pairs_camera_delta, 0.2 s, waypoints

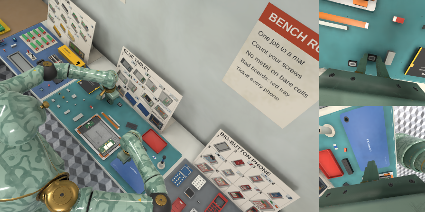R -148 255 1242, -15 53 84, -69 55 -47, 0. L -285 -31 1482, -15 53 84, -70 -66 29, 25. Base. Camera 1282, 15 -53 -84

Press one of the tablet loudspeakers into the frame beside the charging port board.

L: position x=+1 y=-1 z=-4 grip=-4 | base forward=+0 left=+0 turn_left=+0.0
